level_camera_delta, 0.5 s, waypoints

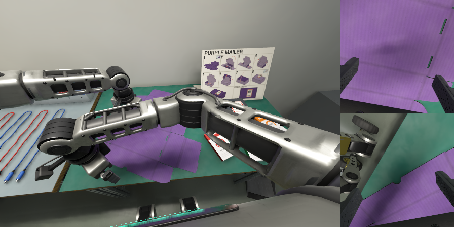R -221 419 114, 0 100 -2, -77 1 64, 110. L -169 420 326, 0 100 -1, -94 1 33, 110. Base. Head -9 50. Camera 522, 0 77 64, 100 0 0

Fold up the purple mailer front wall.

R501522500499500500460 L500525499500500501486 B500500500
